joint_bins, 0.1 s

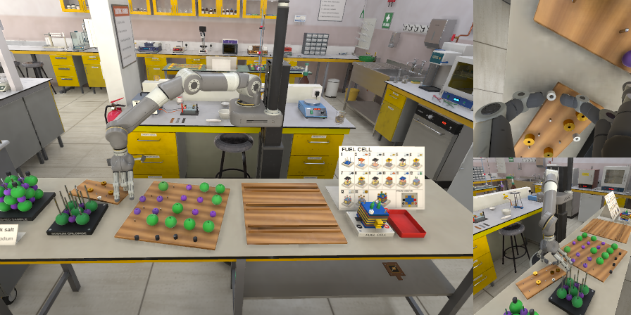R joints -38 74 -8 49 -5 66 -91, 665 425 19, -1 5 -100, -20 98 5, 27, tips 0 -26 158, 30 125 157, 0 24 160, -30 125 157. Torso joints 874. Base. Camera 215 1477 775, -6 -87 -49, -100 5 3

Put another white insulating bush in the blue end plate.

128 128 128 128 128 128 128 42 128 130 128 128 128 128 128 126 128 128 128 128 128 128 128 128
